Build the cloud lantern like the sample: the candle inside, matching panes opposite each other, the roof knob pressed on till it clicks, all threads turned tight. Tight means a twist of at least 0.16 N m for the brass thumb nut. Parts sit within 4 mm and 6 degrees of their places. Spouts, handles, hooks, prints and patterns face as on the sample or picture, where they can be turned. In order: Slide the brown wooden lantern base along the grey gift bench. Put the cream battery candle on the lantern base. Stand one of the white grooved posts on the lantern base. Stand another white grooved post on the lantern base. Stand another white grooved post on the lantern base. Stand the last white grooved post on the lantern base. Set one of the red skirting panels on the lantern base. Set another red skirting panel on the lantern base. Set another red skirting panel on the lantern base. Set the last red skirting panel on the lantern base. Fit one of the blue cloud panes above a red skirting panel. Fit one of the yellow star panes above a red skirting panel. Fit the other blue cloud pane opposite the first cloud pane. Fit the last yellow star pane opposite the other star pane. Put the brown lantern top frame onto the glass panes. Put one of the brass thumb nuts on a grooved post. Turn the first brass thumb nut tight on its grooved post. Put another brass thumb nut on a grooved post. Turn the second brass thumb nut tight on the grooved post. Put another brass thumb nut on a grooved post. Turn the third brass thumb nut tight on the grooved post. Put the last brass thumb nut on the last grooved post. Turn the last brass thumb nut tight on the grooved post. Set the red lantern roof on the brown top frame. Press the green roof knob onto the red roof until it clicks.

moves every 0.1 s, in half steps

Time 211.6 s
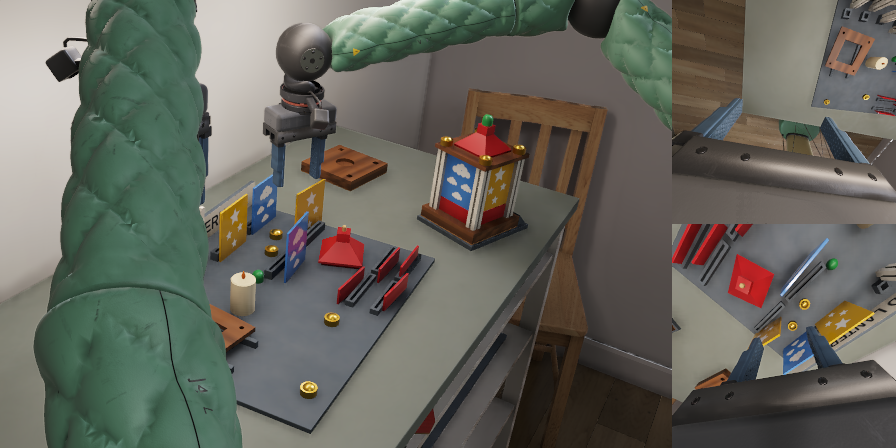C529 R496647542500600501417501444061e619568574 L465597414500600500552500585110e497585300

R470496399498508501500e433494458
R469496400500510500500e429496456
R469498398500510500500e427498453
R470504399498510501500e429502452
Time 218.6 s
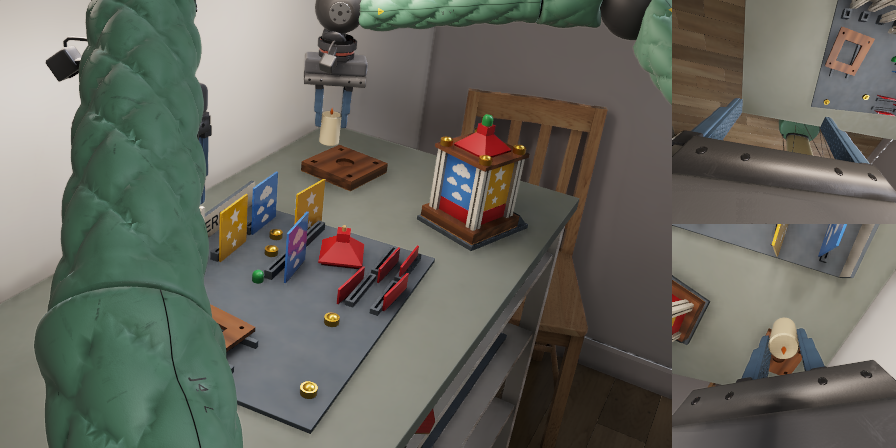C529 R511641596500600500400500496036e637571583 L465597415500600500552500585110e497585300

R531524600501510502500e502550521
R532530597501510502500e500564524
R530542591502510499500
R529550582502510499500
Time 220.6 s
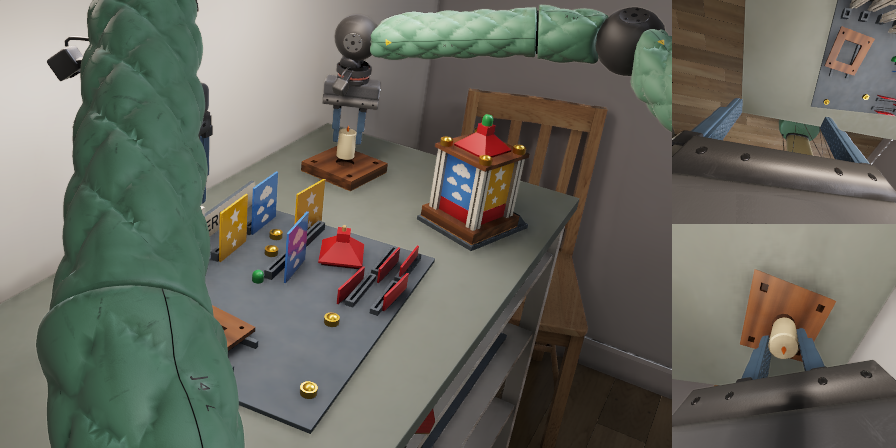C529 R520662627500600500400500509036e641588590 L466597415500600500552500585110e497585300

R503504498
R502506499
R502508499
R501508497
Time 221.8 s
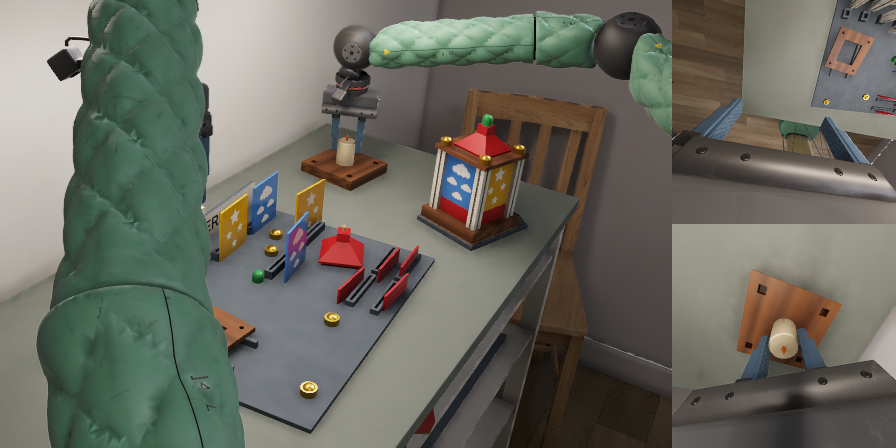C529 R520667627500600500400500509049e641590590 L466597415500600500552500585110e497585300

hold
hold
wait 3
R503486498e478496493
R503472498e478494493
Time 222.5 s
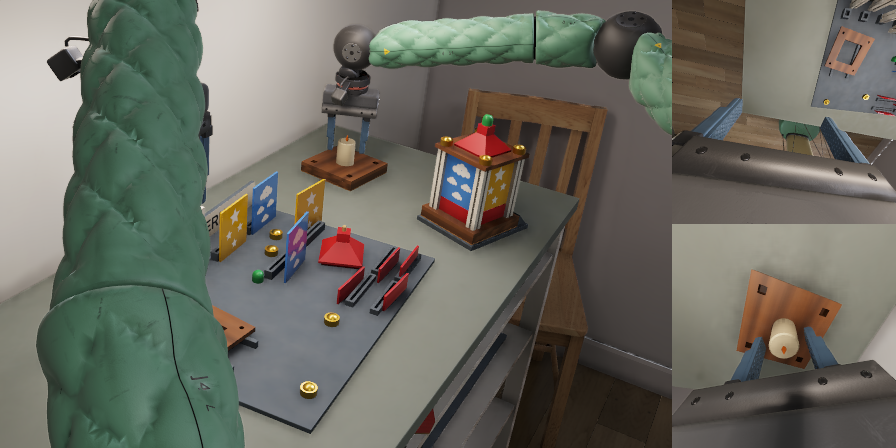C529 R520666627500600500400500509055e640589590 L466597415500600500552500585110e497585300

R499448496e480490492
R499428491500504500479e481482489
R492408481500506500500e477472484
R489404469500508500500e473468482
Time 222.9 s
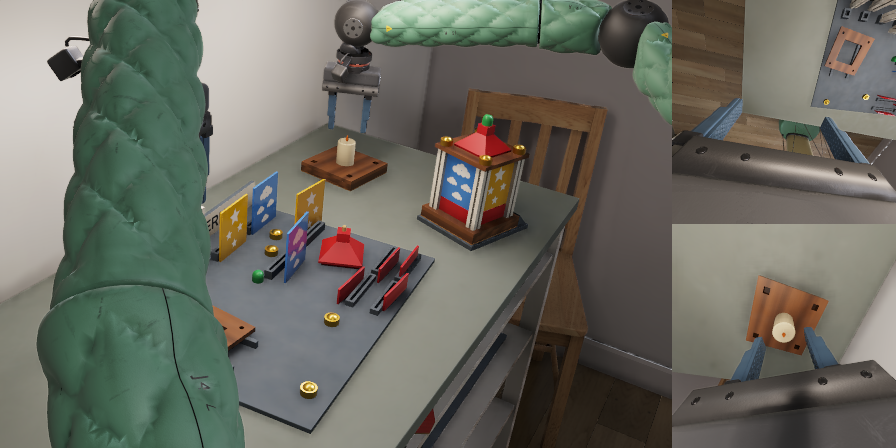C529 R518650624500600500401500512038e641581587 L466597415500600500552500585110e497586300

R479406454500510500500e467466479
R471414440500510500500e460468476
R464428425500508500500e456470474
R462442419500508500500e453474474
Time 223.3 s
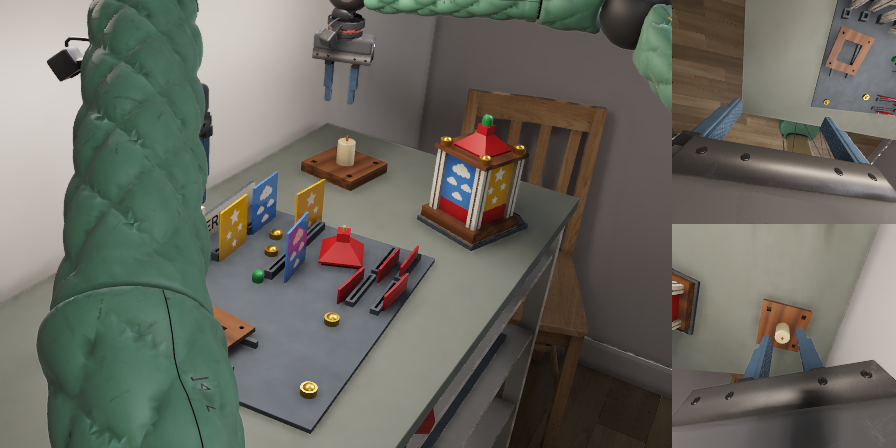C529 R512634612500600500402500518034e637574584 L466597415500600500552500585110e497585300

R461450413500510500500e448476473
R459458412500510500500e445480472
R455464405500510500500e440482468
R457472408498508501500e440486468
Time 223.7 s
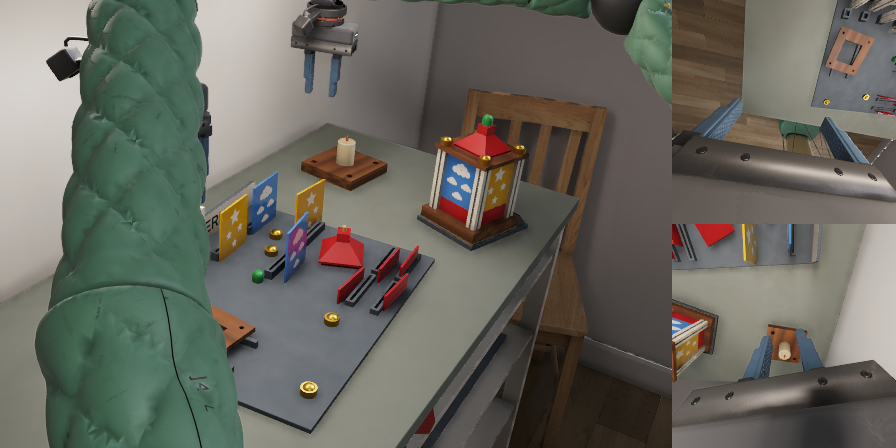C529 R501625590500600501403500526034e628565577 L465597415500600500552500585110e497586300

R455476405498508501500e439488467
R455480405500510500500e435488464
R455486405500510500500e434492463
R454488403498510501500e431494459
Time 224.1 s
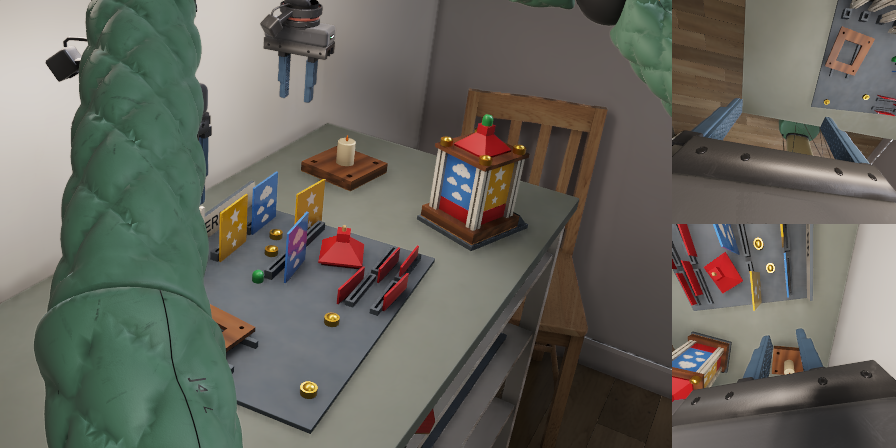C529 R492621572500600501405500532034e620562571 L465597414500600500552500585110e497585300

R454492403498510501500e430496458
R454494403500508500500e429498456
R455498405500508500500e428502454
R456502407500510500500e430504453
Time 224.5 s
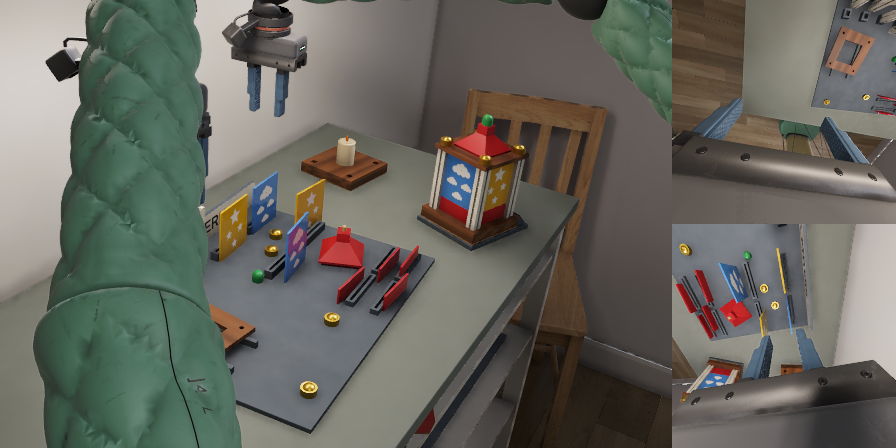C529 R481621550500600500408500539034e608559562 L465597414500600500552500585110e497585300

R456506407498510501500e429508452
R455508405498508501500e428510447
R458512405500508500500
R458516405501510502500
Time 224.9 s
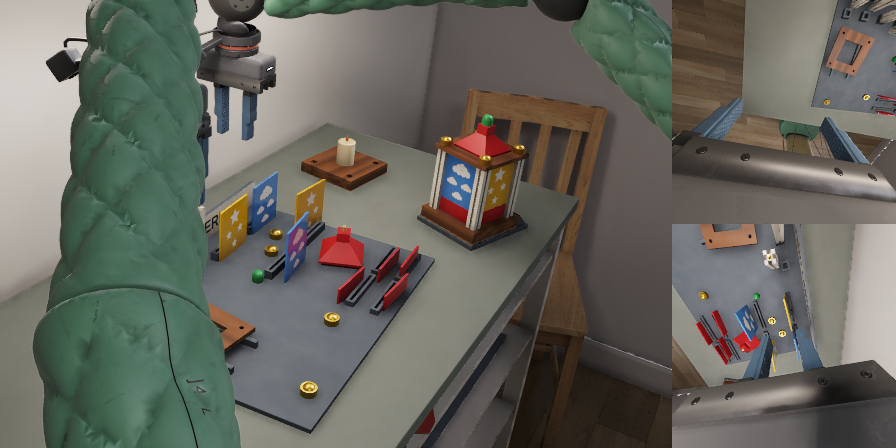C529 R471623529501600500411501545034e596558552 L465597415500600500552500585110e497585300

R457524411501510502500
R461534418498508501500e430524446
R472540437498508501500e442526457
R481542455500506500500
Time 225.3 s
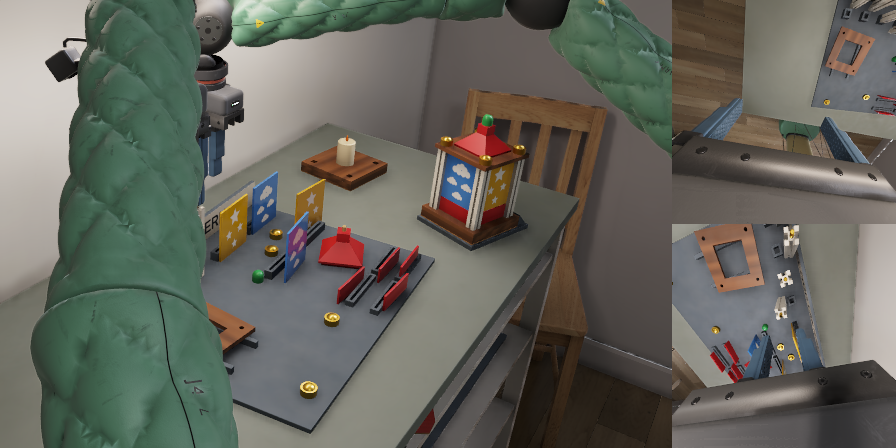C529 R462631511500600500414500551034e585560542 L465597414500600500552500585110e497585300

R492534477
R498522494498502501500
R503508501
hold
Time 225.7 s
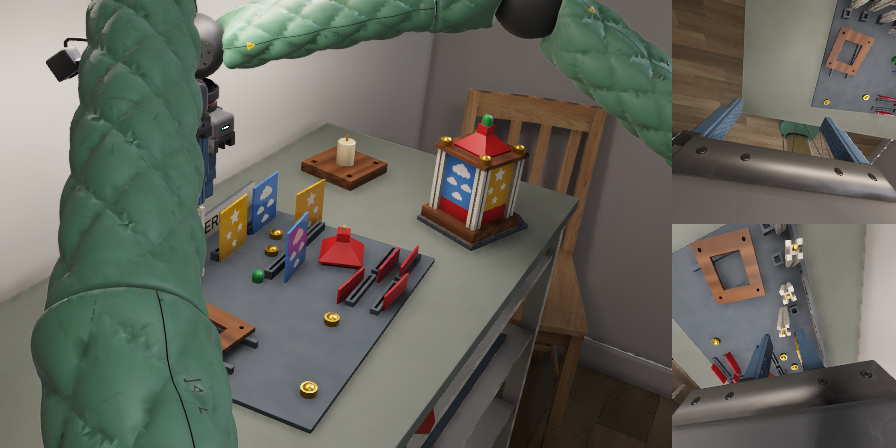C529 R460637508500600500415501553034e582562542 L465597415500600500552500585110e497585300

R504496499
hold
hold
hold
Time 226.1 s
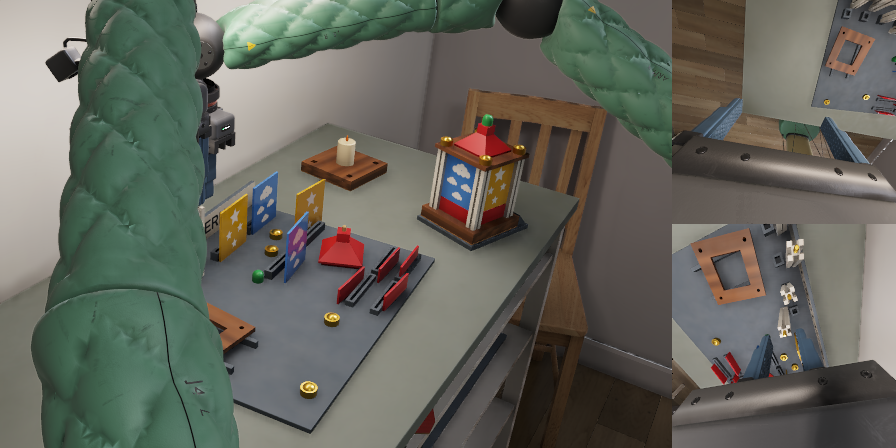C529 R460637508500600500415500553034e582562542 L465597414500600500552500585110e497585300

R505498504
hold
hold
R504496502
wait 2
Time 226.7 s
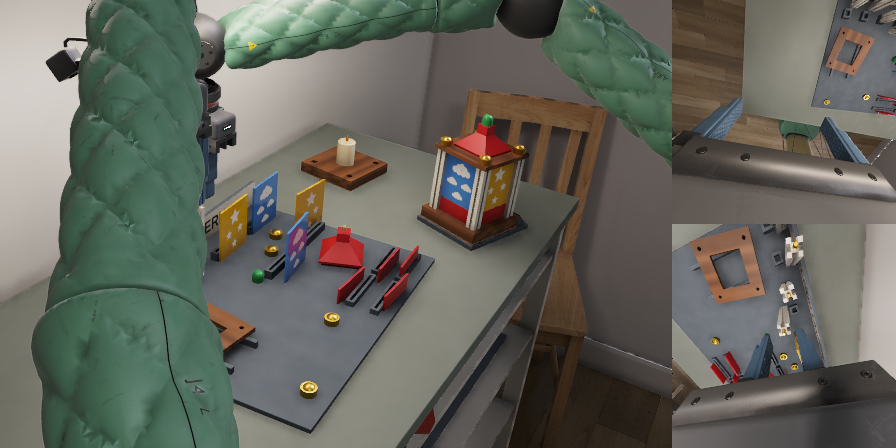C529 R461637509500600500415500553034e583562542 L465597414500600500552500585110e497585300

R503506501
R503518501
R503536501
R503546501
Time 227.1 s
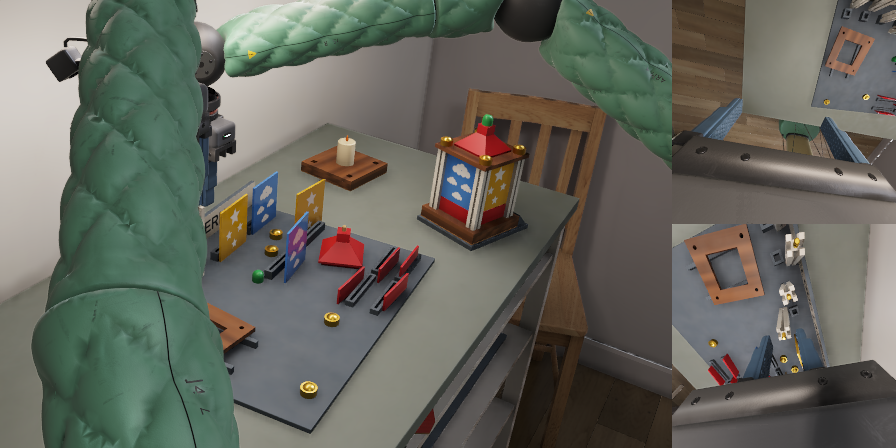C529 R460641509500600500415500553034e582564543 L465597414500600500552500585110e497585300

R503542501
R504526502
R506508501
R504500499
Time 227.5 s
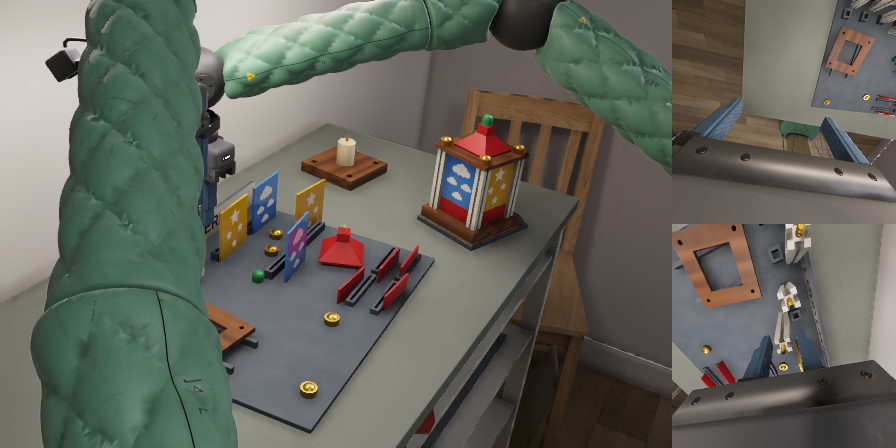C529 R461648509500600500415500553034e581567544 L465597415500600500552500585110e497585300

hold
R503498501501500502466
hold
R503496501500500500500
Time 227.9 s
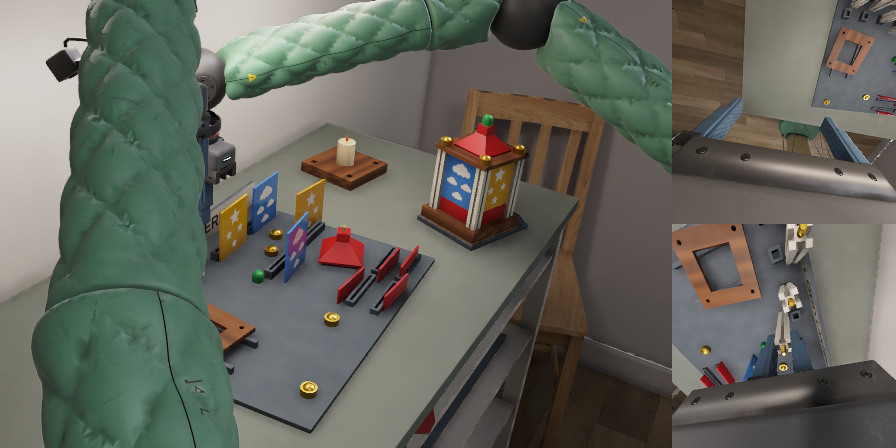C529 R461648509500600500415500553018e581567544 L465597414500600500552500585110e497585300

hold
hold
hold
R504486502
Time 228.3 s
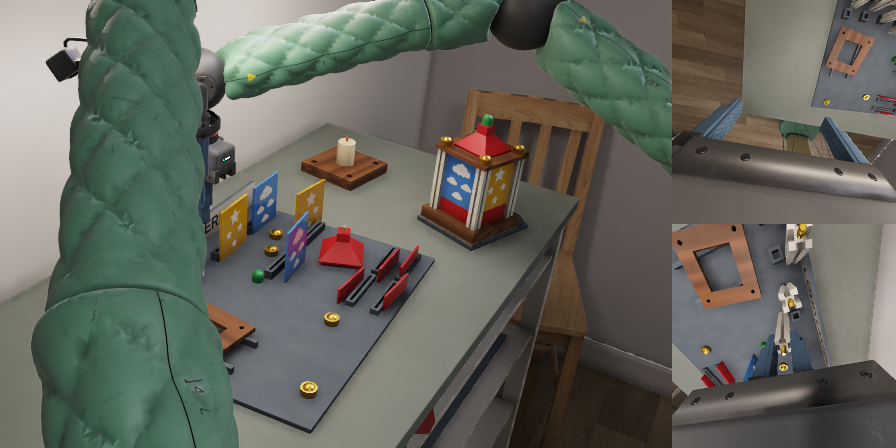C529 R461648509500600500415500553018e581567544 L465597415500600500552500585110e497585300

R504474502e488502486
R509452506e497490488
R518432512
R532422526500502500500
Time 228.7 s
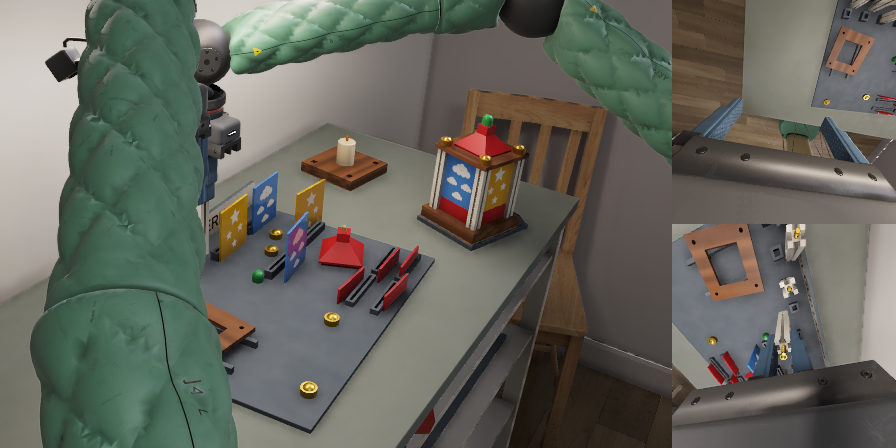C529 R463637511500600500415500553018e584562544 L465597414500600500552500585110e497585300

R545424542
R558434557500502500500
R564448570e548484535
R565460579499502498500
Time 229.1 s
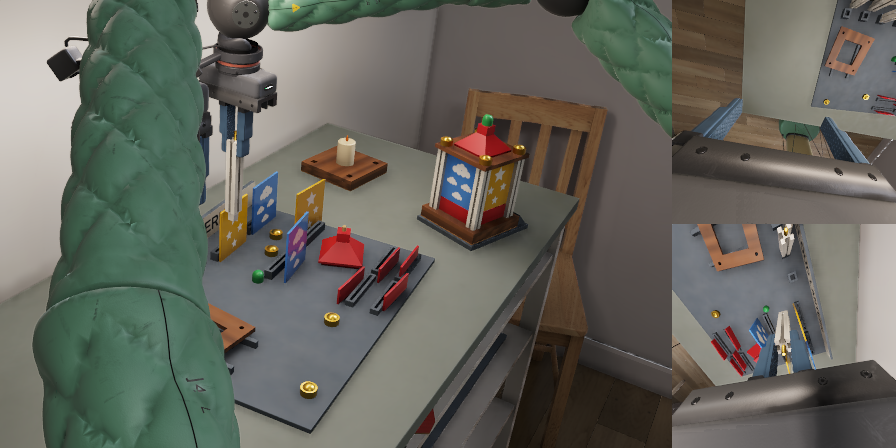C529 R475624524500600500416499554018e597555552 L466597415500600500552500585110e497585300

R563468583
R558478589500502500500
R556480593e544508536
R551484593500502500500e536510531
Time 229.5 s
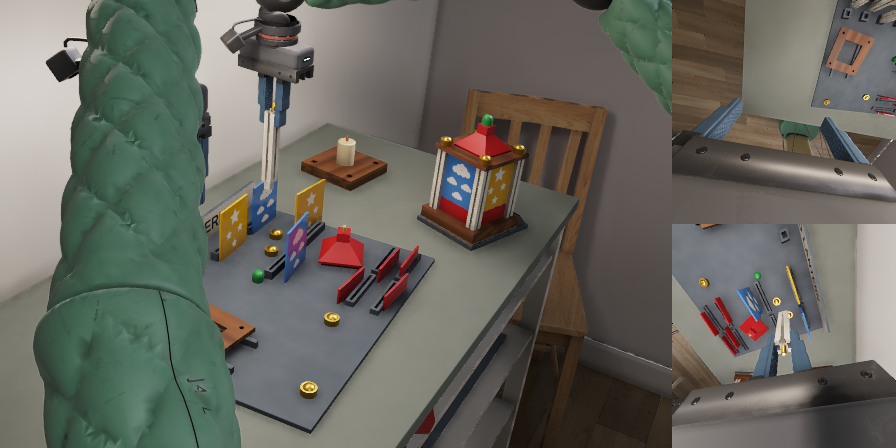C529 R487620544500600500416500555018e612554562 L465597415500600500552500585110e497585300

R548488596502504499500e531518532
R543492599e527522530
R540494601500502500500e522522526
R537496605e520526525
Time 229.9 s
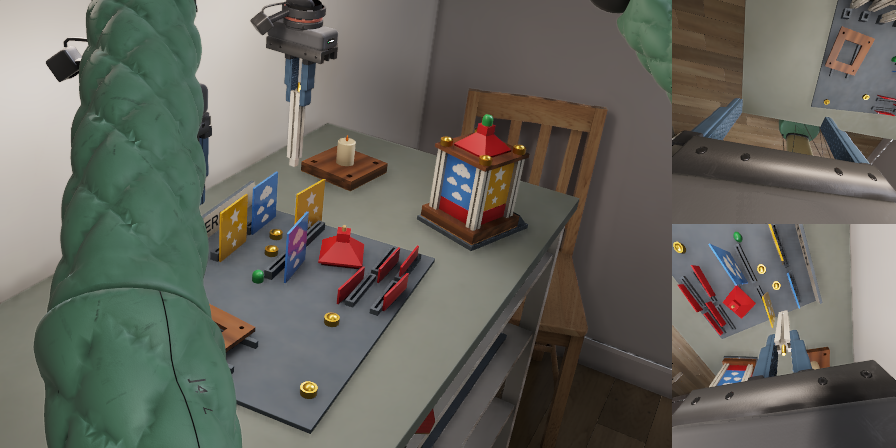C529 R496619566500600500418500557018e622557569 L465597415500600500552500585110e497585300

R533500603500502500500e513528523
R532502601e506528520
R532502604e503530519
R529506604500502500500e498532516
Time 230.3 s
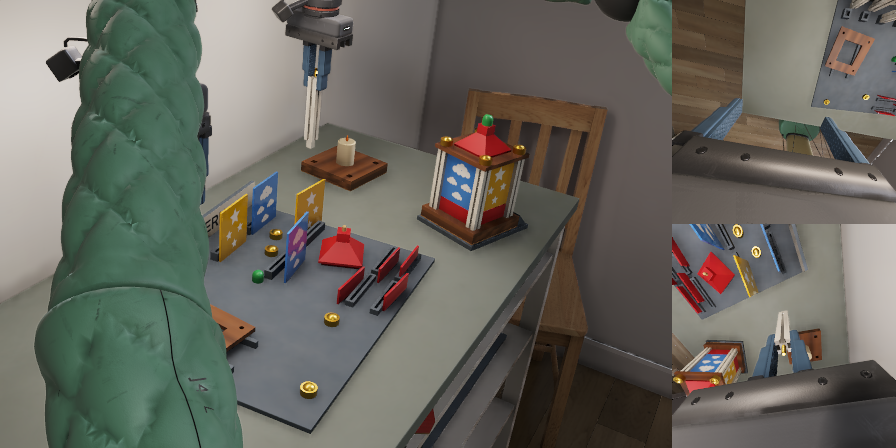C529 R502620588500600500418500557018e629561575 L465597415500600500552500585110e497585300

R528508606e492532513
R528510606503502501500
R528510602503502501500
R530514601500502500500
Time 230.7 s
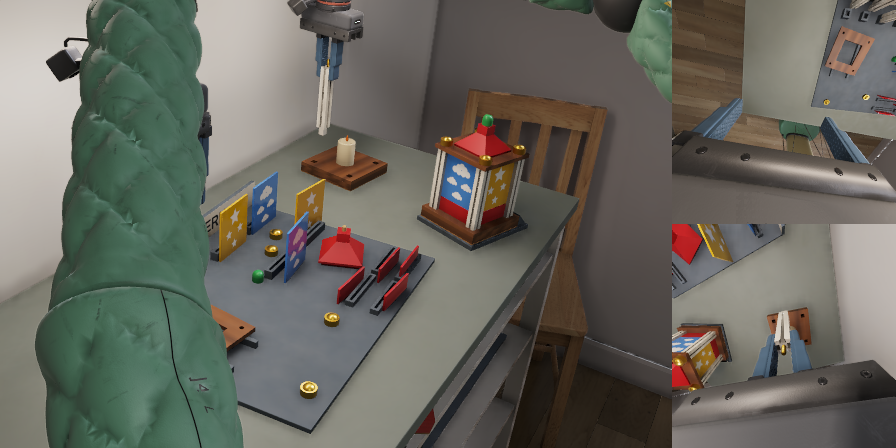C529 R508623611500600500419500559018e631566579 L465597415500600500552500585110e497585300

R533518603500502500500
R532520601e478536507
R532524594501502502500e475534505
R532532587
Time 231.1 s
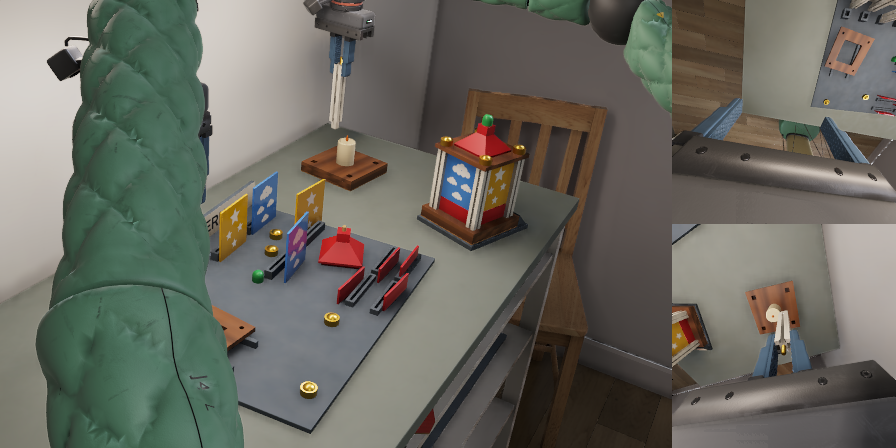C529 R514628633500600500420500560018e632572582 L466597415500600500552500585110e497585300

R530544576502502499500
R521548553502502499500e472558512
R516548530e480558513
R509540513
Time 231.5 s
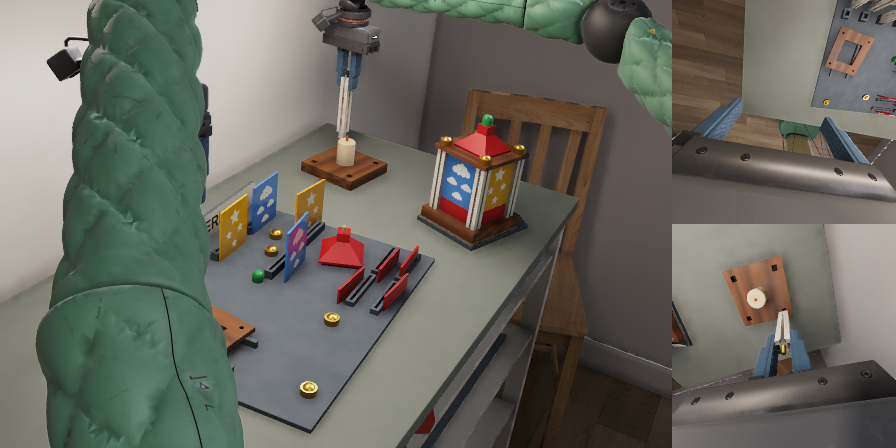C529 R518640644500600500421500561018e632582585 L465597415500600500552500585110e497585300

R505526504
R502508496
hold
hold
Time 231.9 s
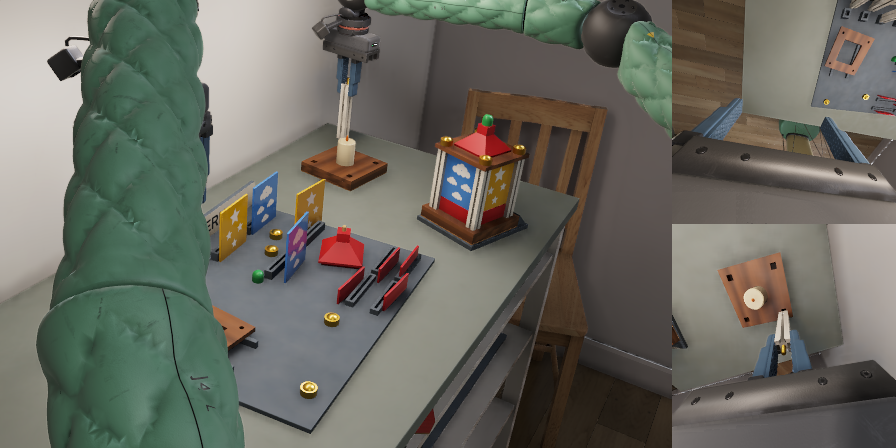C529 R518642644500600500421500561018e633583586 L466597415500600500552500585110e497585300

hold
hold
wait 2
R502496496
hold
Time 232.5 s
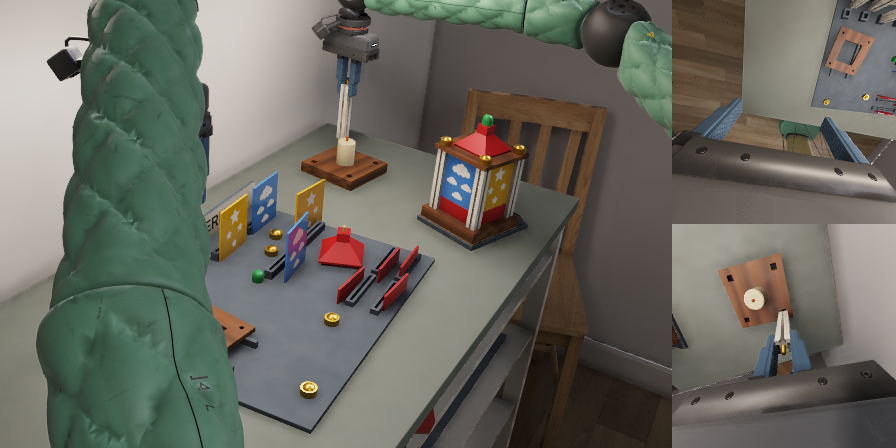C529 R518642643500600500421500561018e632583586 L466597415500600500552500585110e497585300

hold
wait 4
R503502498
R502508499
R502512499
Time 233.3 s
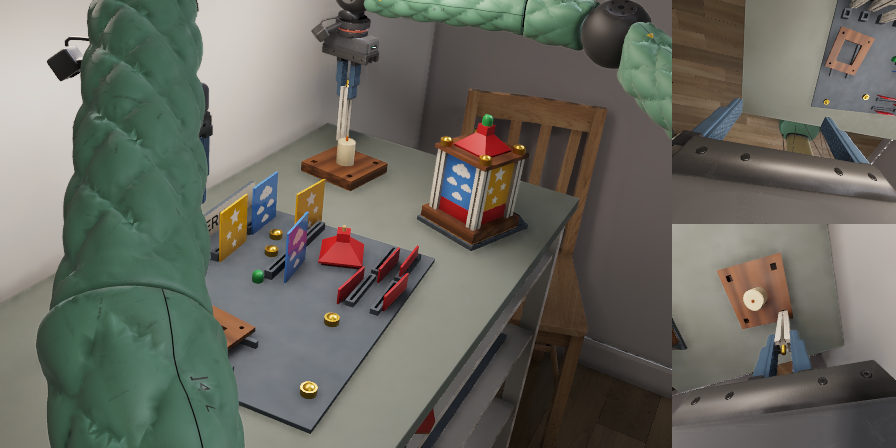C529 R518644643500600500421500561018e632584586 L466597415500600500552500585110e497585300

R502512499
R503510498
R503506498
R503508498
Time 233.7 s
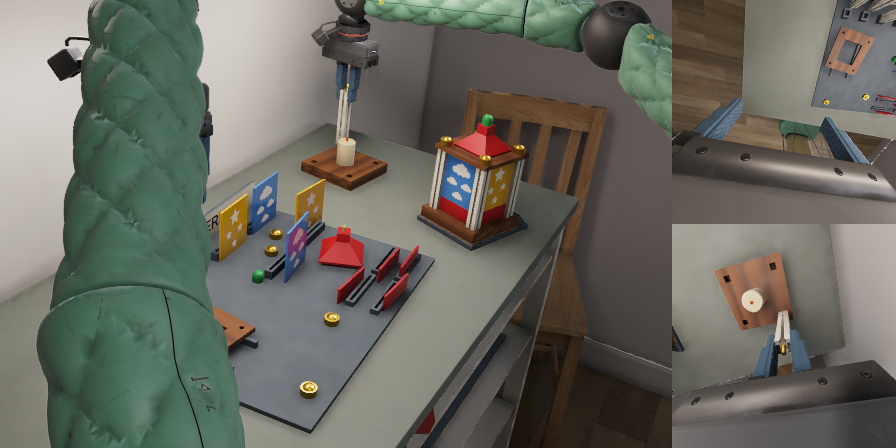C529 R518645643500600501421499561018e633585586 L466597415500600500552500585110e497585300

hold
hold
R502514499
R502520499498502501500
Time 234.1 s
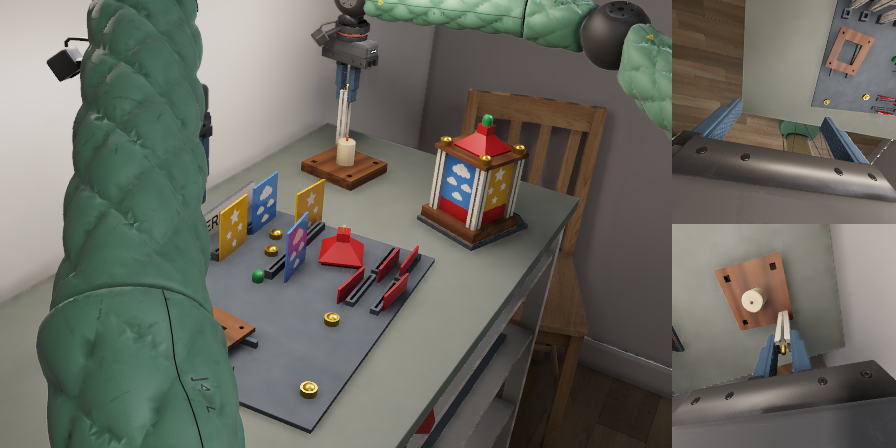C529 R518645643500600501421500561018e632585586 L466597415500600500552500585110e497585300

R503530501
R503540501
R503546501497500499500
R501550502
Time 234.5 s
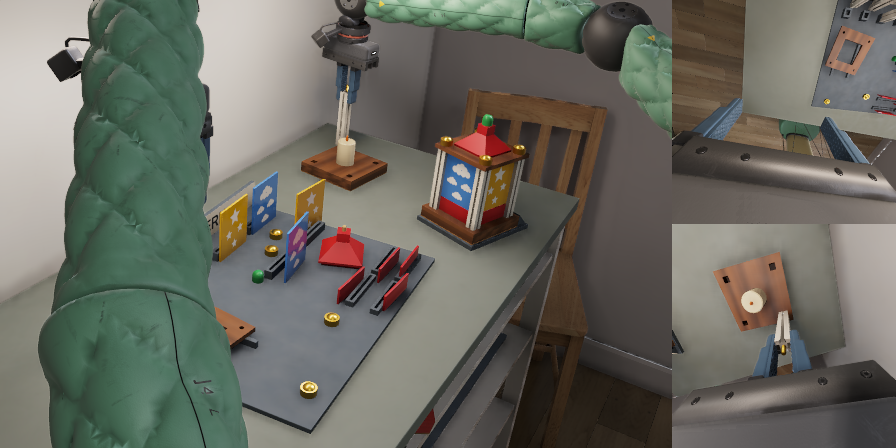C529 R518646643500600502421499561018e632586586 L466597414500600500552500585110e496585300

R501552502
hold
hold
hold
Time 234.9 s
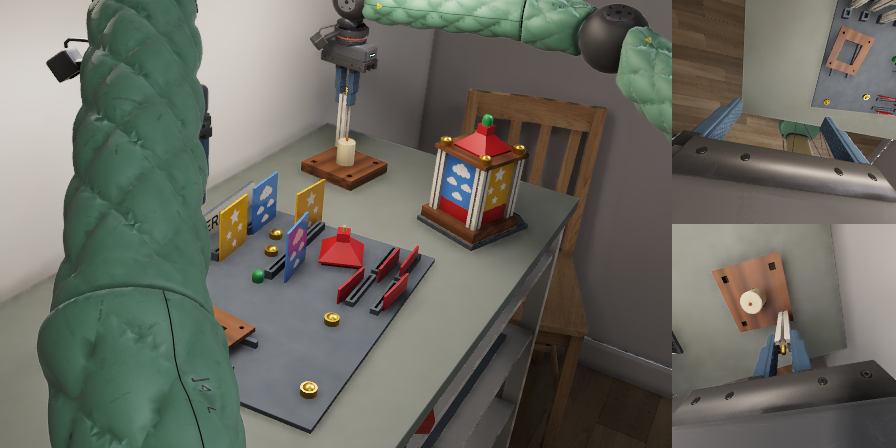C529 R518647643501600501421500561018e631587586 L466597414500600500552500585110e496585301

R504544499
R504546499
R504548499
R503548501
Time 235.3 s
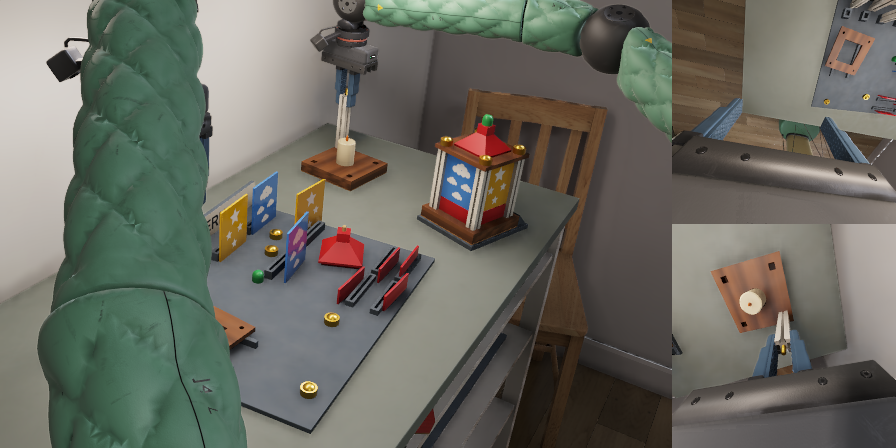C529 R518648643500600501421500561018e631587586 L466597414500600500552500585110e496585301

R503546501
hold
hold
R504546499
R504548499
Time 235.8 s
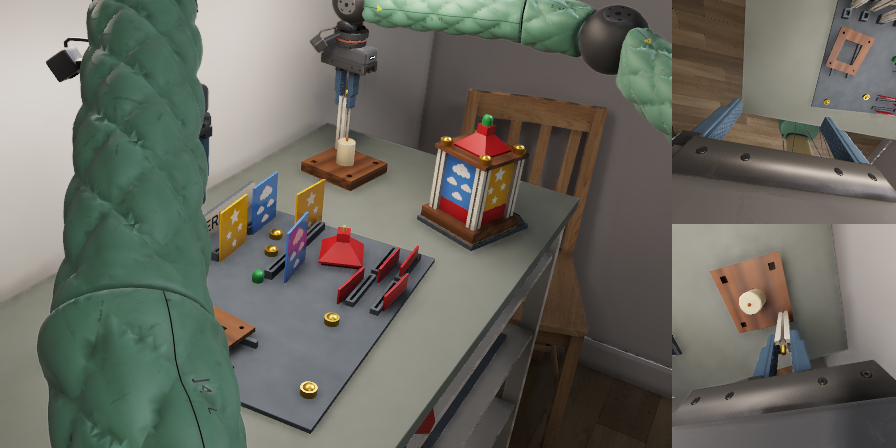C529 R518649643500600501421500561018e631588586 L466597414500600500552500585110e496585301

R504550499
R503550501
R503552501
hold
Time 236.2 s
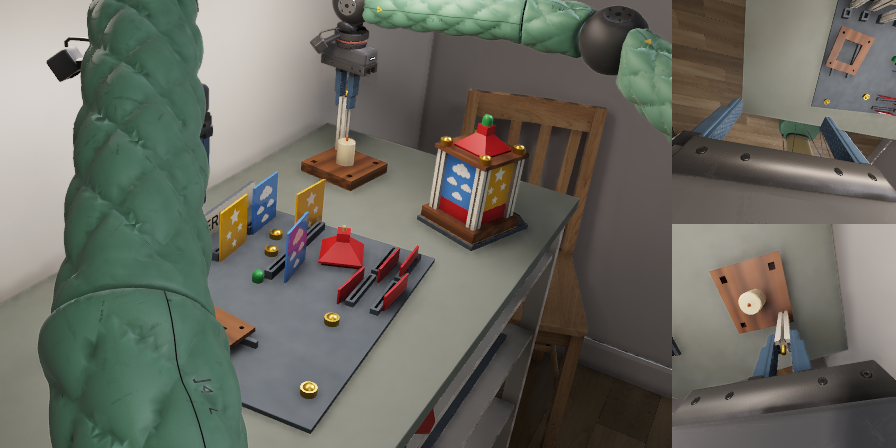C529 R518649643500600501421500561018e631588587 L466597414500600500552500585110e496585301

hold
R504524499
R504502499498500501514
R504496499
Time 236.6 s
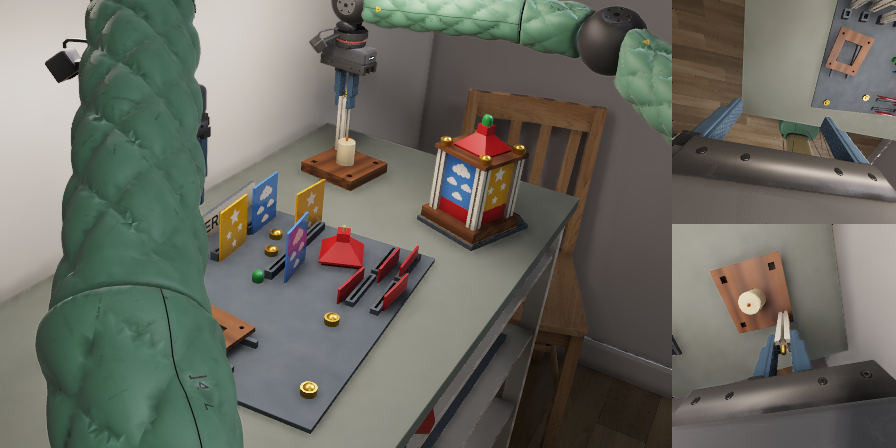C529 R518649643501600500421501561018e631588586 L465598415500600500552500585110e496586301

hold
hold
hold
hold
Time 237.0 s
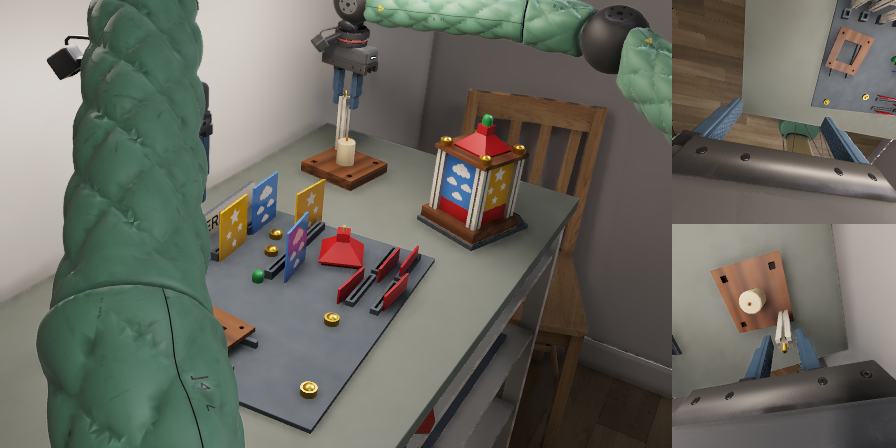C529 R518648643500600500421500561032e633587587 L466597415500600500552500585110e497585300

R501498497
hold
hold
hold
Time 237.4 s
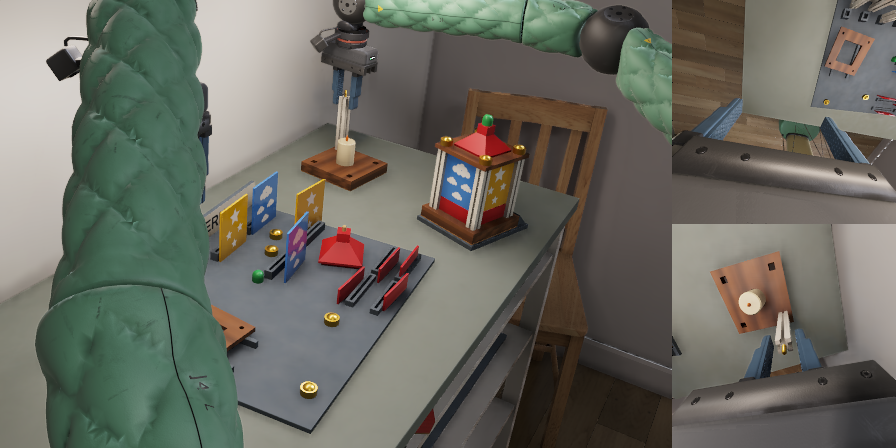C529 R518649643500600500421500561032e633587587 L465597415500600500552500585110e497585300

hold
R503486498e472500490
R501474497
R496450493
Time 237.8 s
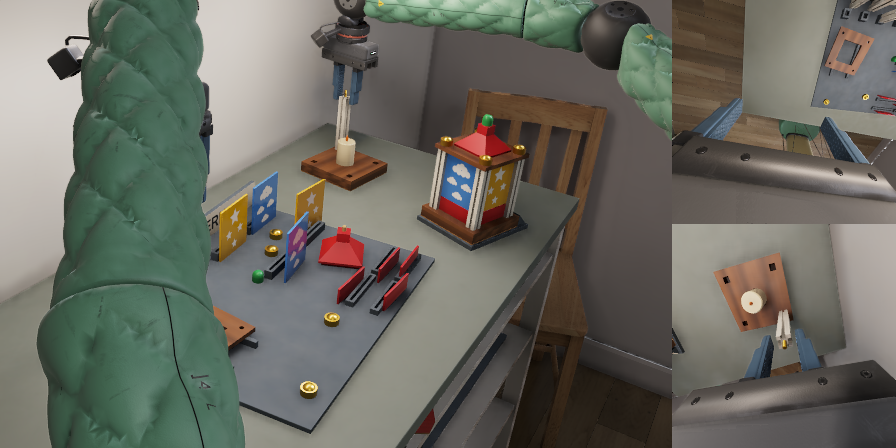C529 R518645643500600500421500561032e633585586 L466597415500600500552500585110e497585300

R490432485500498500503
R475422471
R464424454500498500500
R451434434500496500500
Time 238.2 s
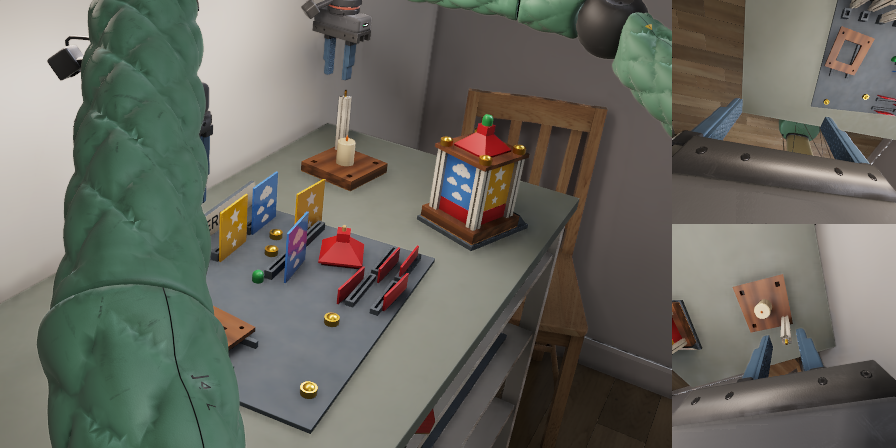C529 R511629636500600500420500560035e628579583 L466597415500600500552500585110e497585300

R449450421500496500500
R453464409500496500500e449482472
R462472405500496500500e459480475
R468478399500496500500e465484477
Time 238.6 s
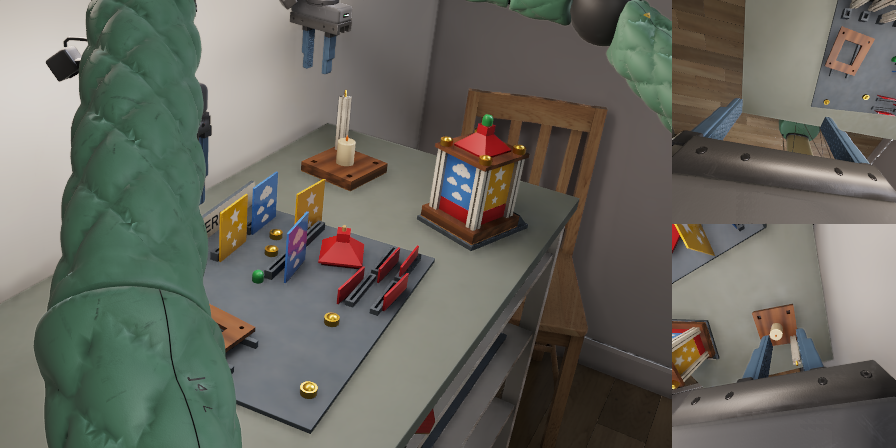C529 R501622616500600500418500557035e623572578 L465597415500600500552500585110e497585300

R474484394500496500500
R480488393500496500500
R487492395498496501500
R490496393498496501500e481490486
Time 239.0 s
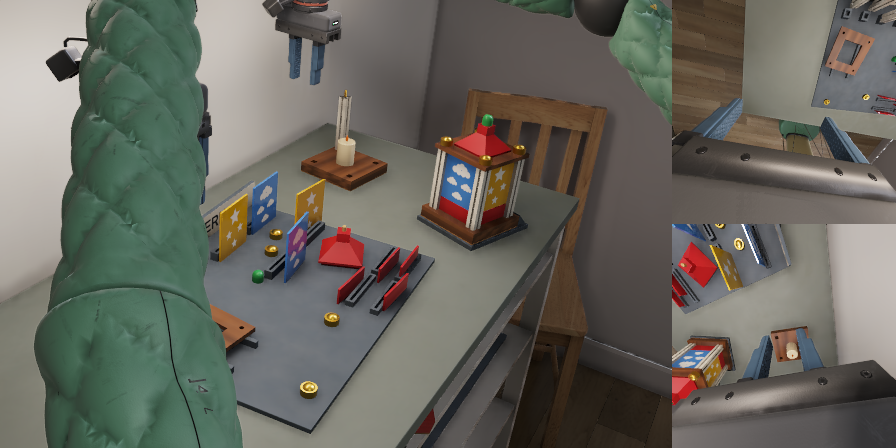C529 R496620592500600500416500555035e623568576 L465597414500600500552500585110e497585300

R494496391500496500500e479486483
R495496392500496500500e474490484
R495500392497496499500e472494483
R493500394497496499500e468494481
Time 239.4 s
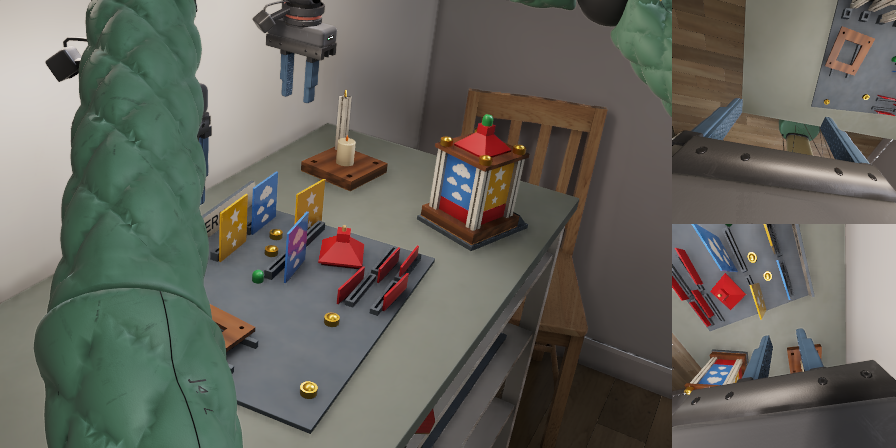C529 R494620568500600500415500552035e622563573 L465597414500600500552500585110e497585300

R491502390498496501500e464494479
R488504390500496500500e459496475
R485506392500496500500e451498470
R478508392e443500466
